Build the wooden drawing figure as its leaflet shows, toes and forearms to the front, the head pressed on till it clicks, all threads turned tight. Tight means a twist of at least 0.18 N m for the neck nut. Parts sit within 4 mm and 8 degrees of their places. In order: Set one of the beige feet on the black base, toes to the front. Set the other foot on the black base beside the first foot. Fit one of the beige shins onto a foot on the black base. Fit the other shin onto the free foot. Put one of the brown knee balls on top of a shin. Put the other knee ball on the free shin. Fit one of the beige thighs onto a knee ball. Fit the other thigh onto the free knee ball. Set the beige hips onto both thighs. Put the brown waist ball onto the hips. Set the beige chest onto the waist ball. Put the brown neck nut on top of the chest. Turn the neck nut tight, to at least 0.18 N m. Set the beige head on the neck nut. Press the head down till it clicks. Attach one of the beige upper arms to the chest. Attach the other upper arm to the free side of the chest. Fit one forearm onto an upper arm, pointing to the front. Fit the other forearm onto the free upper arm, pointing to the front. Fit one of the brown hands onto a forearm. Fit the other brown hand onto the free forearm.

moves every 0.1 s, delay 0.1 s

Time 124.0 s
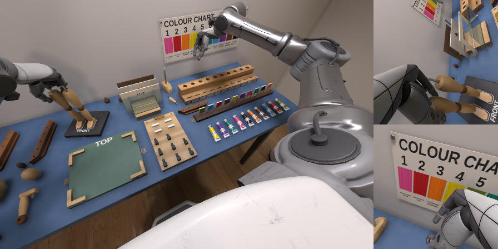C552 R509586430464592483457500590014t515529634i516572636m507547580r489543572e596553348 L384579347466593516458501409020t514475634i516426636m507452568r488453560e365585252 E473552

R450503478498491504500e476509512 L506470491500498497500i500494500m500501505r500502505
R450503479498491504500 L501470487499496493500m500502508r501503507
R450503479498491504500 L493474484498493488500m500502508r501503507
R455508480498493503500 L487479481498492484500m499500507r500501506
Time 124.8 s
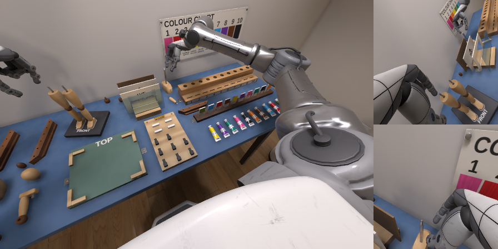C552 R478594416463589473441500581014t515529634i516572635m507547580r489543572e582561354 L380562335493599508475506403027t514479634i516419636m506453579r489456571e360575249 E473552

R499510498 L484481480497490483500
L485482480498490483500
L485482480498491484500e494494486
L484482479497491483500e491488479
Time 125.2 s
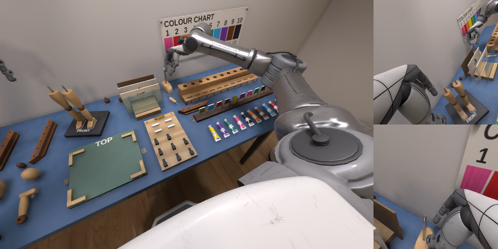C552 R477598415462588472441500581014t515529634i516572635m507547580r489543572e581563354 L375554327516599506490507401027t514479634i516419636m507453580r489456571e355570241 E473552

L484481479497491483500e491486478
L484482479497491484500e493489481
L485483480497491484500
R500499499 L487485483498492486500
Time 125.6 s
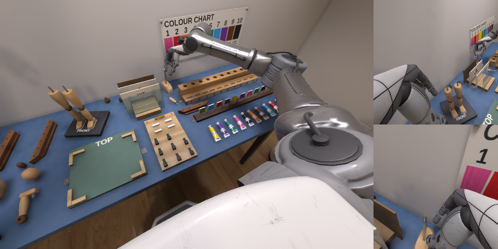C552 R477598415462588472441500581014t515529634i516572635m507547580r489543572e581563354 L369547319537593505504504400027t514479634i516419636m507453580r489456571e352566232 E473552

L491488486498494489500
L494492491499496493500
hold
hold
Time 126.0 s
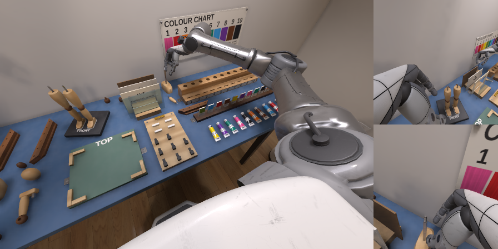C552 R477598415462588472441500581014t515529634i516572635m507547580r489543572e581563354 L365542314550586507512500401027t514479634i516419636m507453580r489456571e350565227 E473552

hold
L501499499
R501499499
R502500499 L502499499
R502500500 L502500499
hold
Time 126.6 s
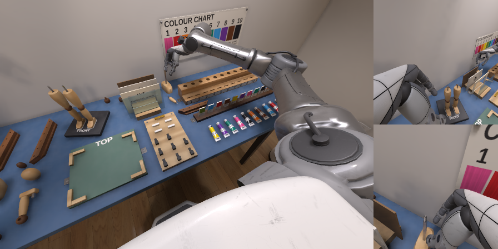C552 R477598415462588472441500581014t515529634i516572635m507547580r489543572e581563354 L366542314550587506512500401027t514479634i516419636m507453580r489456571e350565227 E473552

hold
hold
R497506496t501504500i500496500
R494514494t500503500i500498500
R493519493t501507498i501493498m500500498r500500498
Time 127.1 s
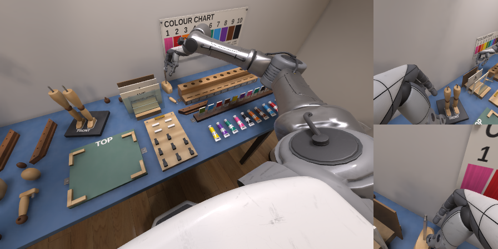C552 R476601415462588472441500581011t515532634i516570636m507547580r489543572e581565354 L366543314550587506512500401027t514479634i516419636m507453580r489456571e350565227 E473552

R493517494t500502500i500497500m500501500r500500499
R494515494t500501500i500498500
R494513494t500503499i500496499m500500499r500500499
R497508496t500500501i500501500m500499500r500500501
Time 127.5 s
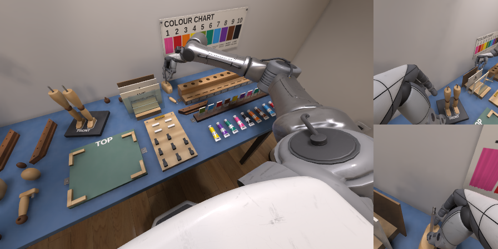C552 R473608412462588472441500581006t516535634i517566635m507547580r489543570e579569354 L366543314550587506512500401027t514479634i516419636m507453580r489456571e350565227 E473552

R499503498t500501500i500498500
Rt500498501i500503501m500500501
hold
Rt500501500i500500501
Rt501505500i500496500
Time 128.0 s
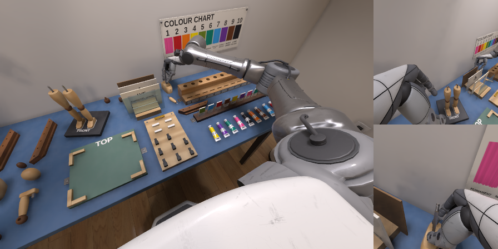C552 R472609412462588472441500581006t516534634i517567636m507547580r489543571e579570353 L366543314550587506512500401027t514479634i516419636m507453580r489456571e350565227 E473552

Ri500495500
Rt501504500i501494500
Rt501504500i501495500
Ri501494500
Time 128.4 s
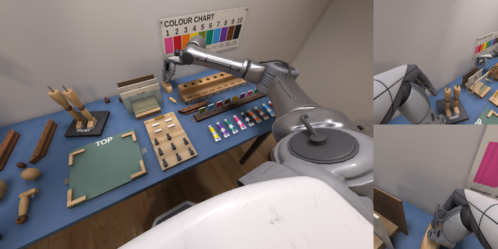C552 R472609412462588472441500581000t517539634i518561636m507547580r489543571e579570353 L366543314550587506512500401027t514479634i516419636m507453580r489456571e350565227 E473552

Rt500500499i500497499
Rt501509497i502489496m500500498r500500498
Rt502519493i503480491m500500496r500500497
Rt503526489i504476488r500500497
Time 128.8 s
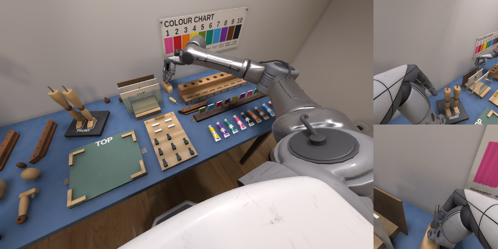C552 R472609412462588472441500581000t517540634i518558636m507547579r489543570e579570353 L366543314550587506512500401027t514479634i516419636m507453580r489456571e350565227 E473552

R501497499t503525490m500500497r500500497
R501487499t503525490m500500497r500500497
R501475499t503525490m500500497r500500497
R500466499500499500500t502525490m500500497r500500497e497482505
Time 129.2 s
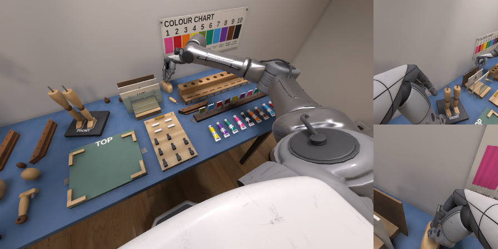C552 R472604412462588472441500581000t517541634i519558635m507547574r489544566e580568354 L366543314550587506512500401027t514479634i516419636m507453580r489456571e350565227 E473552

R500461499500498500500t502524490m500500497r500501497e496478506
R501454500500494500500t502524490i503476489m500500497r500501497
R500448500500491500500t503524490m500500497r500501497
R498444498500489500500t503524490m500501497r500501498
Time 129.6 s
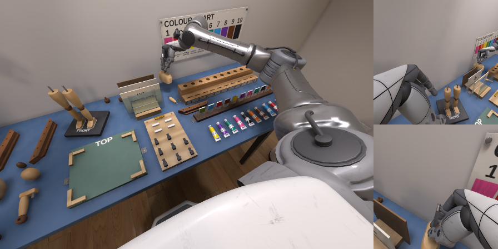C552 R472587412464588470435500576000t517541634i519558636m507547570r489545562e578558356 L366543314550587506512500401027t514479634i516419636m507453580r489456571e350565227 E473552

R494444495500488500500t503524490
R485449488500486500500t503524490m500501498r500502499
R474456481500485500500t503524490
R465469473500486500500t503524490
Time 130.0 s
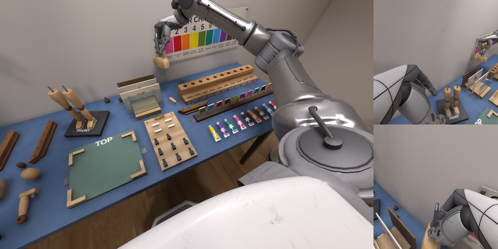C552 R467567408471588464422500563000t517541634i519558636m507548568r489547560e569549359 L366543314549587506512500401027t514479634i516419636m507453580r489456571e350565227 E473552

R459478469500487500500t503524490
R457485466499488500500t503524490e464492505
R456488466500488500500t503524490e461492504
R456489466500489500500t503524490e460493502
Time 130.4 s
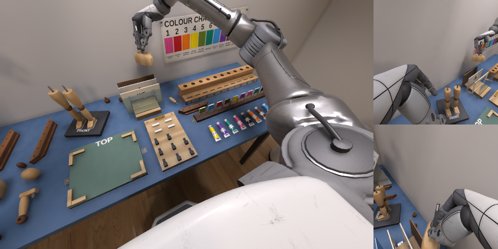C552 R449560395478588459412501548000t517541634i519558636m507548568r489547560e555545361 L366543314550587506512500401027t514479634i516419636m507453580r489456571e351565227 E473552

R456490466500489501500t503524490e459494501
R457489466500489501500t503524490e456494500
R457489466500488501500t503524490e454494497
R457489466500488500500t503524490
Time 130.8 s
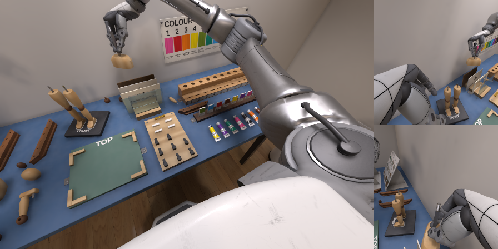C552 R431556381485588455406500533000t517541634i519558636m507548568r489547560e539542361 L366543314550587506512500401027t514479634i516419636m507453580r489456571e351565227 E473552

R456489465500489500500t503524490
R456488465500489501500t504524490
R457489466500489501500t504524490
R458489466500489501500
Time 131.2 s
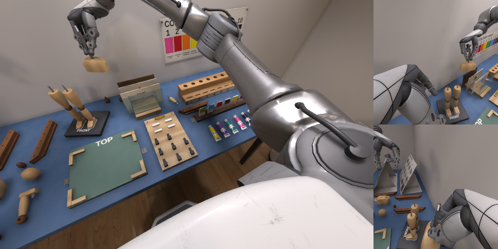C552 R413552367492588453401500517000t517541634i519558636m507548568r489547560e519538357 L366543314550587506512500401027t514479634i516419636m507453580r489456571e351565227 E473552

R457489466500489500500
R458489466500489500500
R459490467501489501500
R466496472501491501500
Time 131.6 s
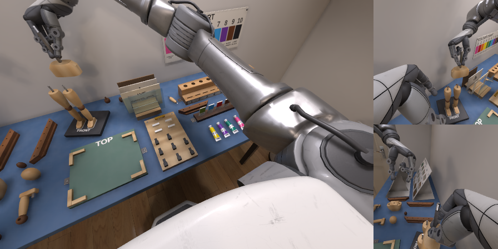C552 R395548354500588453400500501000t517542634i519558636m507548568r489547560e498532346 L366543314550587506512500401027t514479634i516419636m507453580r489456571e351565227 E473552

R476503479500494500500
R488511489500497500500e481499484
R497516496e494506496
R503512500e500506502
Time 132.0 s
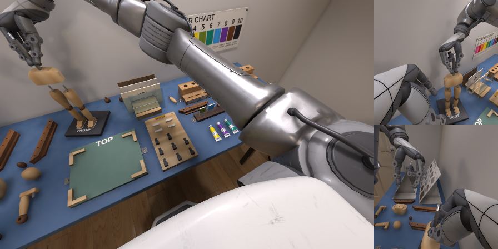C552 R388551348503588453400501494000t517542634i519558636m507548568r489547560e489530340 L366543314550587506512500401027t514479634i516419636m507453580r489456571e351565227 E473552

R503504499500500501500
hold
R502498498
hold
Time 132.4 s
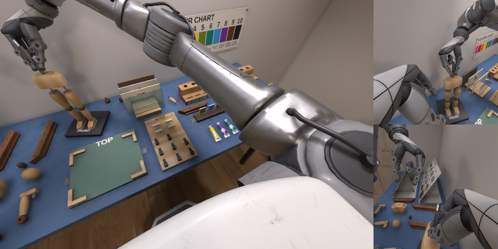C552 R388554348503588453400500494000t517542634i519558636m507548568r489547560e490532341 L366543314550587506512500401027t514479634i516419636m507453580r489456571e351565227 E473552

hold
hold
R504499499
hold
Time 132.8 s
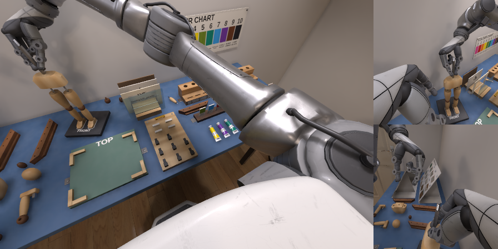C552 R389554348503588453400500494000t517542634i519558636m507548568r489547560e490533341 L366543314550587506512500401027t514479634i516419636m507453580r489456571e351565227 E473552

hold
hold
R503498499501504500500
R503498499502507501500
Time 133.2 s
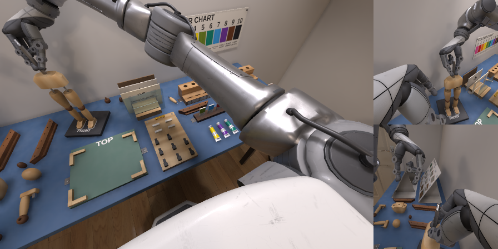C552 R389554348502588453400500495000t517542634i519558636m507548568r489547560e491533342 L366543314550587506512500401027t514479634i516419636m507453580r489456571e351565227 E473552

R504499499502508502500
R504499498501507502500
hold
hold
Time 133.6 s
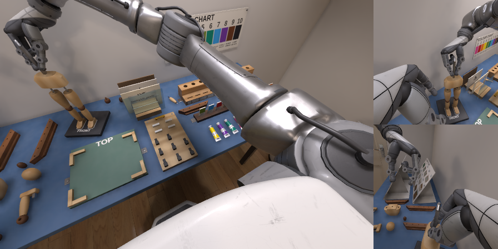C552 R389554348496589455400498506000t517542634i519558636m507548568r489547560e497536347 L366543314550587506512500401027t514479634i516419636m507453580r489456571e351565227 E473552

hold
hold
hold
R501498499
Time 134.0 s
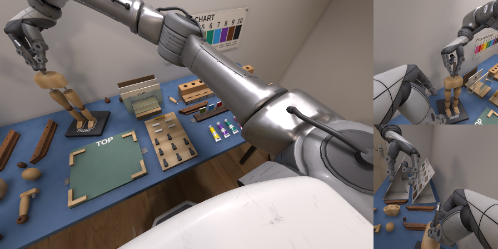C552 R389554348496589455400498505000t517542634i519558636m507548568r489547560e497536347 L366543314550587506512500401027t514479634i516419636m507453580r489456571e351565227 E473552

hold
hold
hold
hold
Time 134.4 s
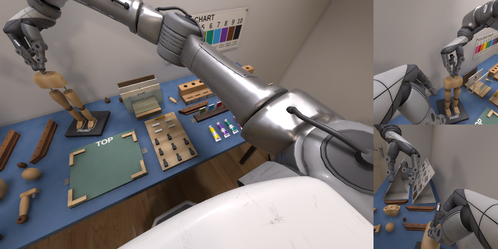C552 R389554348496589455400498505000t517542634i519558636m507548568r489547560e497536346 L366543314550587506512500401027t514479634i516419636m507453580r489456571e351565227 E473552

R503500499501501500500
R503501499502501501500
R503503499
R502503500
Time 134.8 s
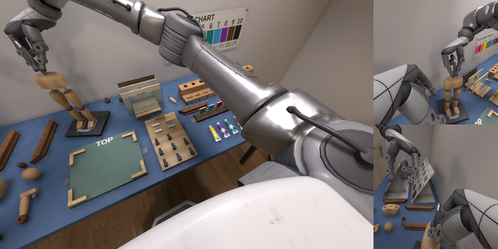C552 R389554348495590457400498506000t517542634i519558636m507548568r489547560e498536347 L366543314550587506512500401027t514479634i516419636m507453580r489456571e351565227 E473552

R502504500
R502504499
R502502499
hold
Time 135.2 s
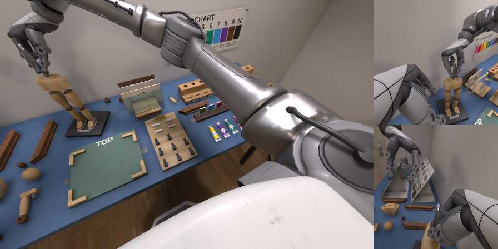C552 R389557348495590457400497506000t517542634i519558636m507548568r489547560e499538348 L366543314550587506512500401027t514479634i516419636m507453580r489456571e351565227 E473552

hold
hold
R502501499
R501504499t506524490
R501506499
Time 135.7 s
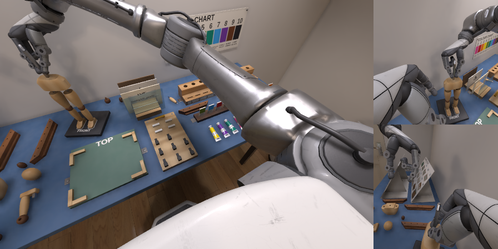C552 R389557348495590457400497506000t517542634i519558636m507548568r489547560e499538348 L366543314550587506512500401027t514479634i516419636m507453580r489456571e351565227 E473552

R501506499
R502506499t506524490
R502505499t506524490
R502503499t506524490
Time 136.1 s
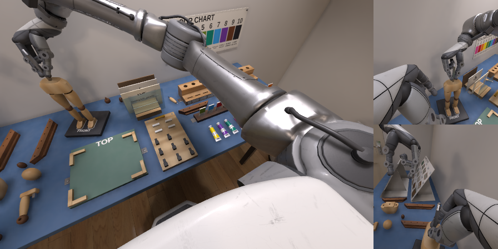C552 R389560348495590457400497506000t517542634i519558636m507548568r489547560e499540348 L366543314550587506512500401027t514479634i516419636m507453580r489456571e351565227 E473552

Rt506524490
Rt506524489
Rt506524489
Rt507524490 E502500
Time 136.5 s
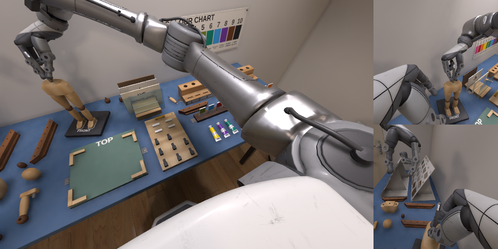C552 R389561348495590456400497506000t517542634i519559636m507548568r489547560e499541348 L366543314550587506512500401027t514479634i516419636m507453580r489456571e351565227 E473552

Rt506523490 E514496
Rt507523490 E539489
Rt507523490 E571481
Rt507523490 E604472
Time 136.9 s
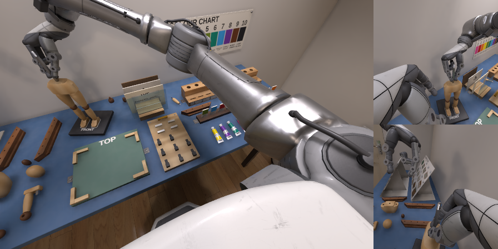C551 R399561356492590457401497514000t517542634i519559636m507548568r489547560e508541347 L373544324550587503504500400027t514479634i516419636m507453580r489456571e351565238 E478551

Rt507523490 E632465
Rt507523490 E652459
Rt507523490 E663456
Rt507523490 E663456
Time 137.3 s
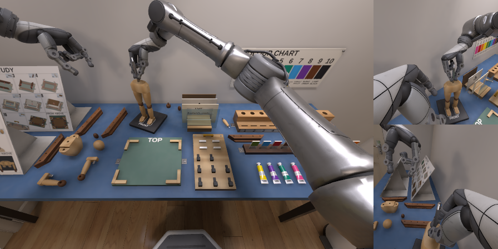C544 R463564386474590465417497556000t517542634i519559636m507548568r489547560e558544330 L426546368546587481460500408027t514479634i516419636m507453580r489456571e369568301 E503544

Rt507523490 E654459
Rt507523490 E635464
Rt507523490 E607471
Rt507523490 E572481
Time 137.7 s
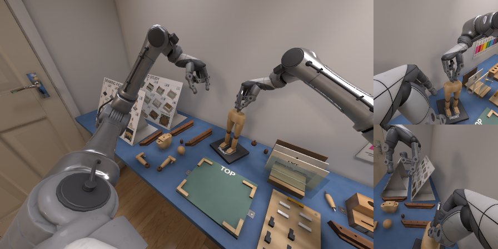C534 R566568375458590488468497595000t517542634i519559636m507548568r489547560e608547273 L526550383525587457413500451027t514479634i516419636m507453580r489456571e439572363 E541534

Rt507523490
Rt507523490
Rt507523490
Rt507523490
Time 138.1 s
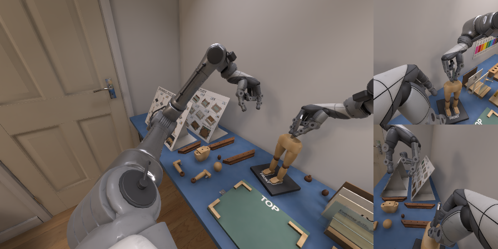C530 R600569353456590499492497600000t517542634i519559636m507548568r489547560e615549244 L563551371514587452404500474027t514479634i516419636m507453580r489456571e474573373 E555530

Rt507523490
Rt507523490
Rt507523490
Rt504512496i501487495
R500498498t500499500i500499500
R500497498i500501500
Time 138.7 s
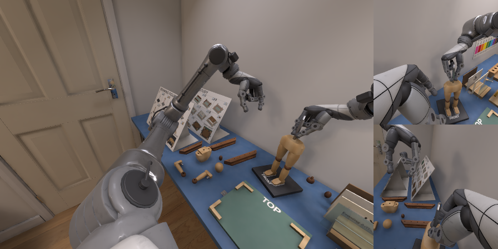C530 R600569353456590499492497600000t517541634i518559636m507548568r489547560e616549244 L563551371513587452403500474027t514479634i516419636m507453580r489456571e475573374 E555530

R501495498
R503490498t500500499i500501500
R507483498
R510477499t499496500i500505500m500500501
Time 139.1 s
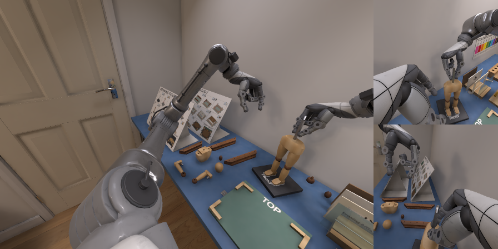C530 R601567353456590499492497600000t517539634i518561636m507548568r489547560e615548244 L563551371513587452403500474027t514479634i516419636m507453580r489456571e475573374 E555530

R511475499t499494501i499507499m500500502r500498505
R508481498m500499508r500497507
R503490498t500498501i499503500m500499505r500497507
Ri499500500m500499508r500499506
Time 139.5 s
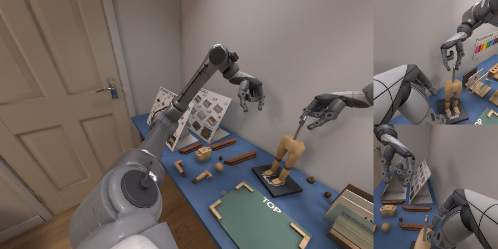C530 R605558353456590499492497600008t516534634i517568636m507547574r489544567e613541247 L563551371513587452403500474027t514479634i516419636m507453580r489456571e475573374 E555530

Rm500500506
hold
R503498493501501500500r500500501
R510497485505504501500e518509480
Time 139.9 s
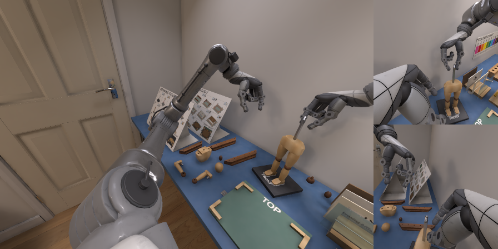C530 R605558353456590499492497600007t516534635i517567636m507547579r489544571e612541247 L563551371513587452403500474027t514479634i516419636m507453580r489456571e475573374 E555530

R519496475509507502500e530518462
R525495466513509504500e536526450
R527494462515510505500e534529444
R527495461515510504500
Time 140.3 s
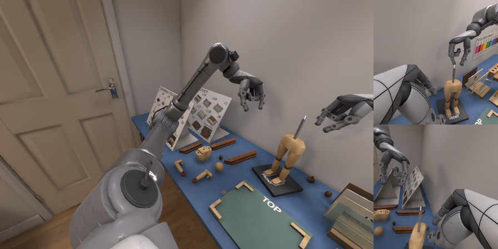C530 R613556344454588516503484599007t516534635i517567635m507547579r489544571e623547232 L563551371513587452403500474027t514479634i516419636m507453580r489456571e475573374 E555530

R523497466513509504500
R518496474510507503500
R511498483507504502500
R505499491503502501500
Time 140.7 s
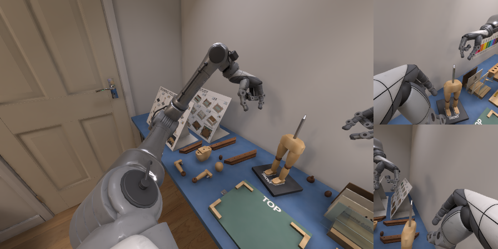C530 R622554333454581536515468593007t516534635i517567635m507547579r489544571e633556212 L563550371513587452403500474027t514479634i516419636m507453580r489456571e475573374 E555530

hold
hold
hold
hold
hold
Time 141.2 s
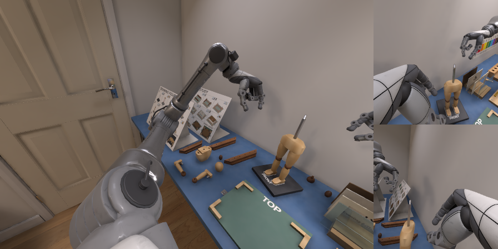C530 R623554332454580537516466593007t516534635i517567635m507547579r489544571e633558209 L563550371513587452403500474027t514479634i516419636m507453580r489456571e475573374 E555530

R500499499
hold
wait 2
Re499499502 L500497498e503498500
R500495499e499496502 L500495498e503495499
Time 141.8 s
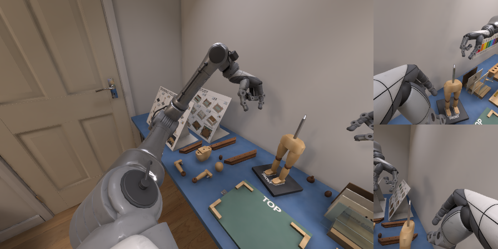C530 R623554332454580537516466593007t516534635i517567635m507547579r489544571e633558209 L563550371513587452403500474027t514479634i516419636m507453580r489456571e475573374 E555530

R500491499m500500501e499492502 L499491498e502490500
R499486498e499488502 L499486499e502487500
R499482498e499485502 L499482499e503483500
R500476498e499479502 L500477498500500500500e503478500
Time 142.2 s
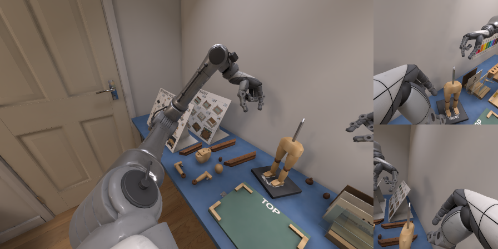C530 R623555332454580537516466593007t516534635i517567635m507547580r489544571e633558209 L563551371513587452403500474027t514479634i516419636m507453580r489456571e475572374 E555530

R500474498e499477503 L500474498e503476500
R499471498e499474503 L500470498e505473501
R499472499e499475503 L499471498e504474501
R499477499e499479503 L499477498e503478500
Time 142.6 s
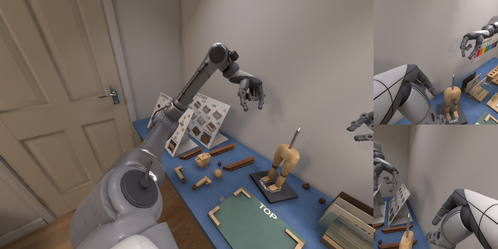C530 R623554332454580537516466593007t516534635i517567635m507547580r489544571e633558209 L563550371513587452403500474027t514479634i516419636m507453580r489456571e475572374 E555530

R500477498e499480502 L499477499e503479500
R500478498e499480502 L500478499e503479500
R500479498e499480502 L500479498e502480500
R499480498e499481502 L500480498e502481500
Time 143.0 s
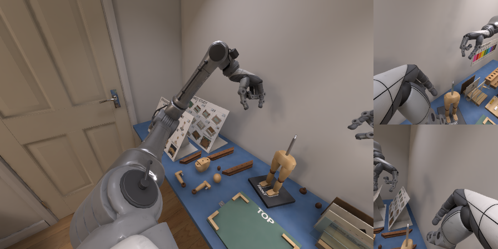C530 R623553332454580537516466593007t516534635i517567635m507547580r489544571e633557209 L563549371513587452403500474027t514479634i516419636m507453580r489456571e475572374 E555530

R499480498e499482502 L499479498e503481500
R499479498e499482503 L499479498e503480500
R499479499e499480503 L499478498e503480500
R499481498e499482502 L500481498e502481500
